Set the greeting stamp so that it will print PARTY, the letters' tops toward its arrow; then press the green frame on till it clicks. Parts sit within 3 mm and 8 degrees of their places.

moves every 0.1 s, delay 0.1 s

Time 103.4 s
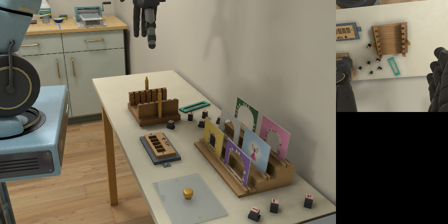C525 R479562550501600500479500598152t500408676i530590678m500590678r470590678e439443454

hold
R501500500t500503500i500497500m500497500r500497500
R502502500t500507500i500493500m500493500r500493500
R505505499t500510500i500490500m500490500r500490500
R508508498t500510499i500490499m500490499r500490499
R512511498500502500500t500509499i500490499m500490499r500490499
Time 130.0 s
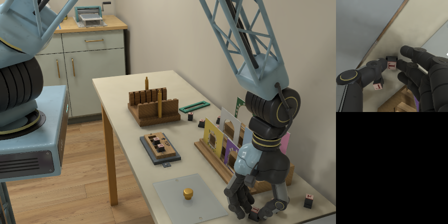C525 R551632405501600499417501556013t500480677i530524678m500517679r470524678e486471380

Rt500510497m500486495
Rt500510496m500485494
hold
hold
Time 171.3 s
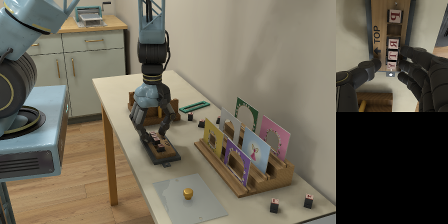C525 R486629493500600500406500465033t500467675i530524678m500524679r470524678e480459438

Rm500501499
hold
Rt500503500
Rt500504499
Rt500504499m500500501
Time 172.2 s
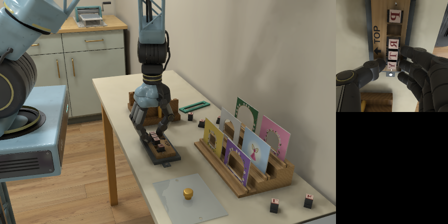C525 R486629493500600500406500465026t500475675i530524678m500525679r470524678e480459438

R500483500
R500469500
R504461503500502501500
R525468517500511502500
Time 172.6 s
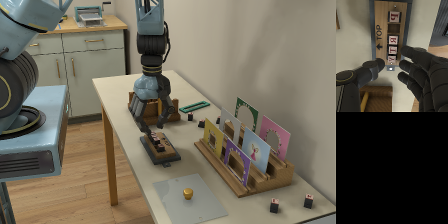C525 R486620494500600500406500465027t500474675i530524678m500524678r470524678e476455433

R547482532499520503500
R561494543499526504500
R562499544499529504500
R560502541500530504500
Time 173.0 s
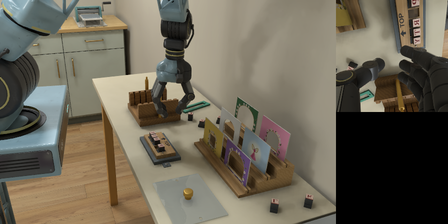C525 R504613507495600500400495493028t500474675i530524678m500525678r470524678e480458430

R558506540500529503500
R550514534500524502500
R539520527501518501500
R523522515501510500500
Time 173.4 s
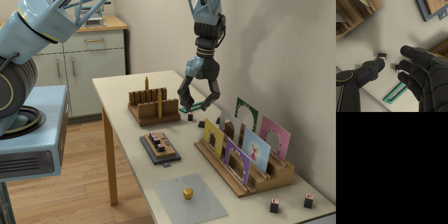C525 R526616522490599502405490531028t500473675i530524678m500525678r470524678e494471439

R510518506501504499500
R501510501
hold
R500501499
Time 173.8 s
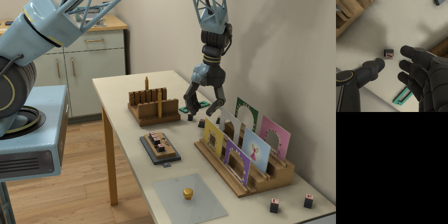C525 R530622524490599504407490536028t500473675i530524678m500525678r470524678e499478443

hold
R500501500
R500504500
R501509499
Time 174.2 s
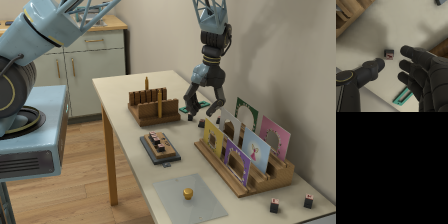C525 R530623524491599504407490536028t500473675i530524678m500525678r470524678e499478444

R501518499
R501523499
R500520500500500499500
R500514499
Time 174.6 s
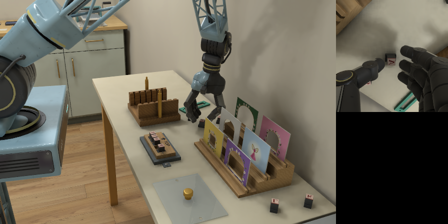C525 R531630524490599504407490536028t500473675i530524678m500525678r470524678e501482445

R500506500
R500502500
hold
hold
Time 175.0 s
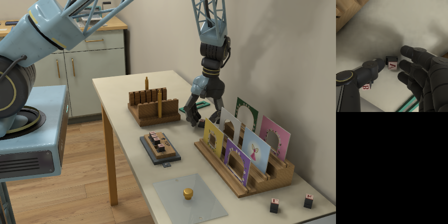C525 R531633524491600504407491536028t500473675i530524678m500525678r470524678e502483447

hold
Rt500508500m500491500
hold
Rm500492500
Rm500496500
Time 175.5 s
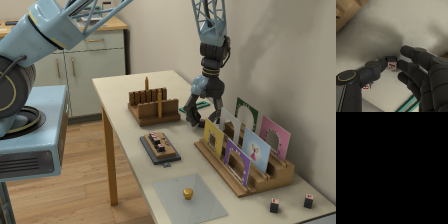C525 R531632524491600504407491536015t500479676i530524678m500518679r470524678e502483447

Rt500504500m500494499
Rt500506501m500491499
Rt500507500m500488497
Rt500508499m500487496
Rt500509497m500485494
Rt500509496
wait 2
R500494500
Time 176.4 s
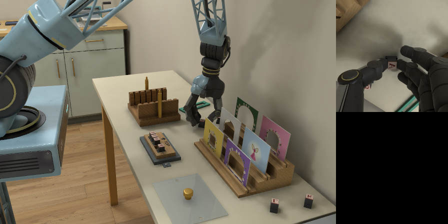C525 R531632524491600504407491536012t500481677i530524678m500517679r470524678e502483447

R500486500
R500471500
R498460497500503500500
R490461488499516500500
